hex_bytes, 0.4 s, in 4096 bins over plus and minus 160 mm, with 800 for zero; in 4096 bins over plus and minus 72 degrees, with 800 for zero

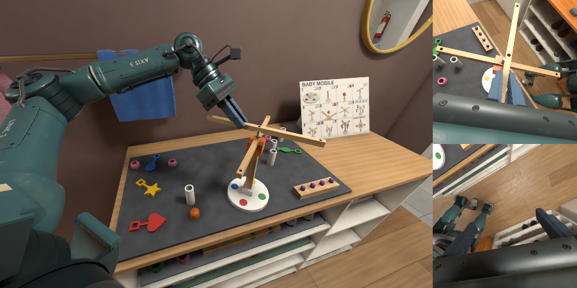R 427 126 103, -1 100 8, 100 0 3, 110. L 63 200 376, 62 72 -30, -44 0 -90, 11. Base. Head 28 36. Camera 1326, 0 58 81, 100 0 0

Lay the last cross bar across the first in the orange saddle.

8008008008008008000007987D285A7FA8007FEFFF800800800800800
